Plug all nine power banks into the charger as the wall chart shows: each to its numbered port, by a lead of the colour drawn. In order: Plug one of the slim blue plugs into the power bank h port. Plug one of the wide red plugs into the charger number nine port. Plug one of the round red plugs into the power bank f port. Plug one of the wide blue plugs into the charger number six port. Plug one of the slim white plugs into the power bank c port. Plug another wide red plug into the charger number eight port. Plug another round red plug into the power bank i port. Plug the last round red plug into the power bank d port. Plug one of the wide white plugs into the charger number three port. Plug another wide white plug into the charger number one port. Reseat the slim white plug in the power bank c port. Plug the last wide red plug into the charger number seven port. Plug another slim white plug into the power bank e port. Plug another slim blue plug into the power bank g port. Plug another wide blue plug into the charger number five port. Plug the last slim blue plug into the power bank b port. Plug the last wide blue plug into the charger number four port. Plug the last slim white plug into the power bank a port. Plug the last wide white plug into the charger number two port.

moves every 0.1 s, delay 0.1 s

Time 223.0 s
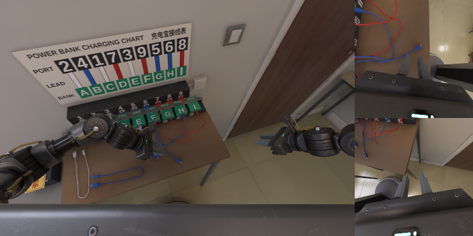C556 R588659330460581543573500569027e657569266 L486673322561579505512497401022e390621289 E500556

L518504496502521501500
L518505496502520501500
L518506496502521501500
L517509496502521501500
L515513497501521501500
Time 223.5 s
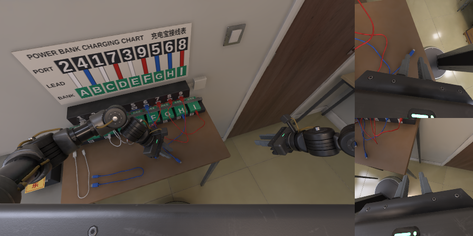C556 R588659330460581543573500569027e657569266 L495676320559580486476501403022e402619300 E500556

L513518498500520501500
L511522500500520502500
L509522500500518503500
L507518501500515502500
L505512500500510502500
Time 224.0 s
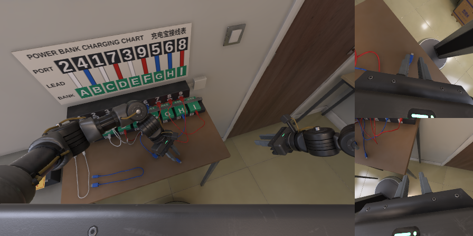C556 R588659330460581543573500569027e657569265 L501684319549581468445501417022e418617309 E500556

L502506500501505501500
hold
hold
hold
L500505500
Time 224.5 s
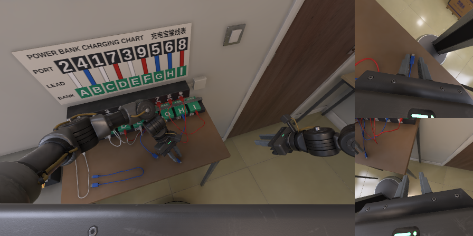C556 R588659330460581543573500569027e657569266 L502688319545582464437500422022e423615312 E500556

L501510499500499500500
L501514499
L500515499
L499513500
L499510499
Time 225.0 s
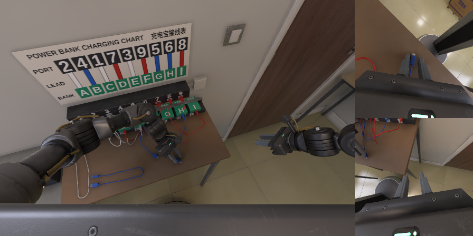C556 R588659330460581543573500569027e657569266 L503693319545582465438500422022e425617310 E500556

L500505500
hold
hold
L500500500500500500478
hold
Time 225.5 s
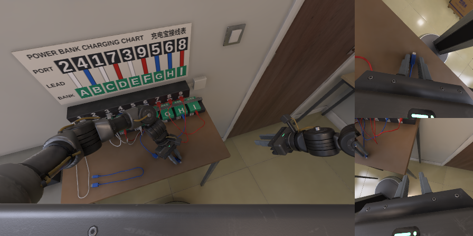C556 R588659330460581543573500569027e657569265 L502695319545582465438500422022e426618310 E500556

hold
hold
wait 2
L500491499500496500500
L500483499500492500500
L499475500500487500500
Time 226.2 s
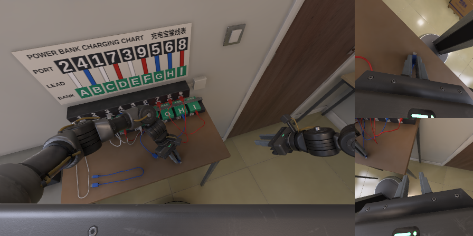C556 R588659330460581543573500569027e657569265 L503693319546582466441500420011e422618309 E500556

L499474500499485500500
L499478502500482500500
L500484504500481500500
L500491505500479500500
L500493507500478500500
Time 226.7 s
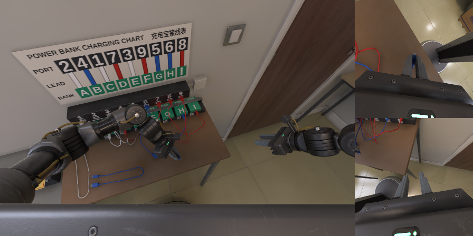C556 R588659330460581543573500569027e657569266 L502684320552582479462500407011e414620305 E500556

L500495507501478501500
L501495507501479501500
L502496507501479501500
L501496507500478501500
L501495507500478501500
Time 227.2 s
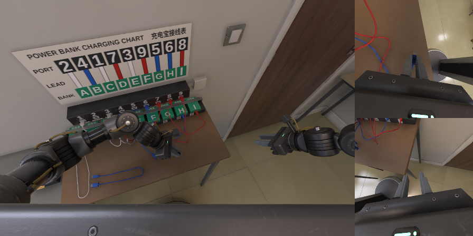C556 R588659330460581543573500569027e657569266 L503681323555583499498500400011e409624298 E500556

L501495507500478501500
L502495507501479501500
L503495507501479501500
L502495507500479501500
L501496508500479501500
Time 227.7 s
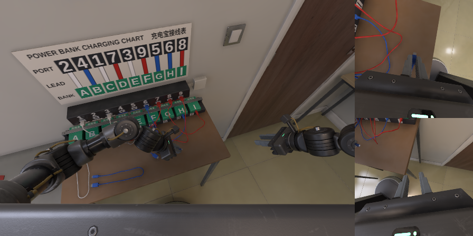C556 R588659330460581543573500569027e657569265 L503678327551584519534501406011e409628293 E500556

L500497509500479500500e508507494
L499499509501478500500e509507493
L498501509501478500500
L497502510501478501500
L496502511500478501500
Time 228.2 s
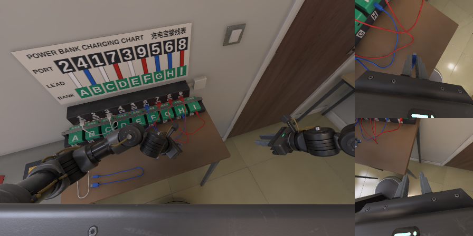C556 R588658330460581543573500569027e657569265 L503677331539584537568501427011e414633288 E500556

L496502511500478501500
L496502511501479500500
L496502511501479500500
L496501512501478500500
L496502512500478501500
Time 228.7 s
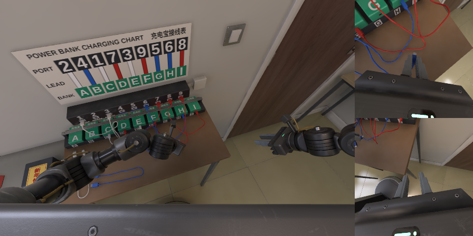C556 R588658330460581543573500569027e657569265 L501678336524584548588502453011e418635286 E500556

L497502512501479501500
L497502512501479501500
L496502512501479501500
L496502513500478500500
L495503516500480500500
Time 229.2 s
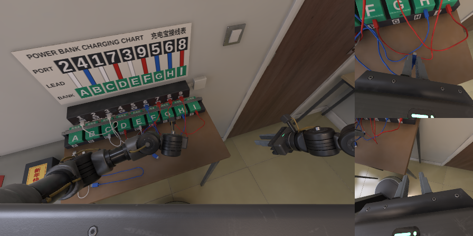C556 R588659330460581543573500569027e657569265 L499680343501584554600504492011e427634290 E500556

L495504520501482500500
L492505525502484499500
L491507530503486499500
L490507534503488498500
L490507534503489498500
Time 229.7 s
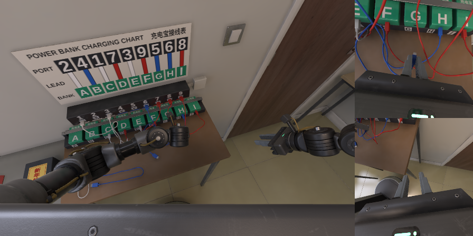C556 R588659330460581543573500569027e657569265 L496682353488583554598503518011e431631295 E500556

L490506532503491499500
L491506528502494500500
L493504522
L495502516501499499500e501493508
L497501508
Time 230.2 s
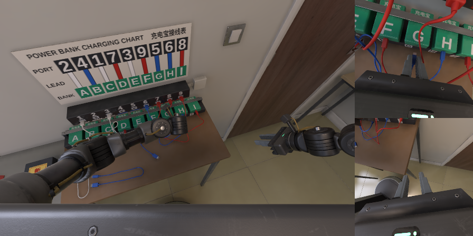C556 R588659330460581543573500569027e657569265 L492685368481581555595501531011e435627301 E500556

hold
hold
hold
L499500502499500500500
L498500504498500499500
